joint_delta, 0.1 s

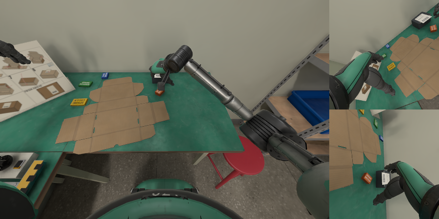R joints 57 18 -50 96 31 -70 -11, 591 12 962, 42 -18 -89, 52 85 8, 96, tips 15 -12 123, 21 106 124, 4 106 125, -13 107 122, -28 104 102. L joints 16 65 35 117 72 -104 11, 401 442 1132, 0 0 -100, -100 0 0, 96, tips 15 12 123, 21 -106 124, 4 -106 125, -13 -107 122, -28 -104 102. Torso joints 262. Base. Head 0 46. Camera 125 0 1308, 62 0 -79, 0 -100 0

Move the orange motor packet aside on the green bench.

R503495505494514454508500t500500500i500500500m500500500r500500500l500500500 B500500500
